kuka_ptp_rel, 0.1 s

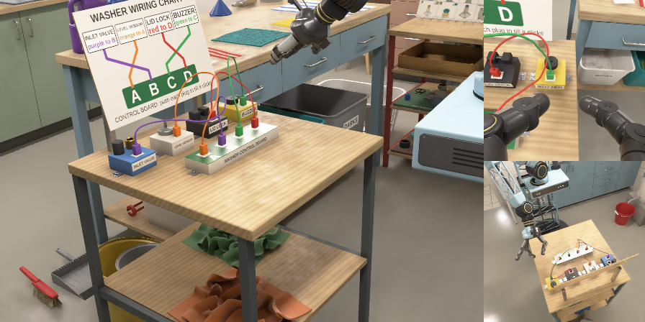R joints 68 38 51 128 19 -21 37, 713 -245 199, 74 -9 -67, -8 -100 4, 34, tips 0 -30 176, 30 123 158, 0 28 178, -30 123 159. Torso joints 568. Base. Camera -129 1140 619, 53 -74 -41, -82 -57 -5

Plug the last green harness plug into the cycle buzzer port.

END
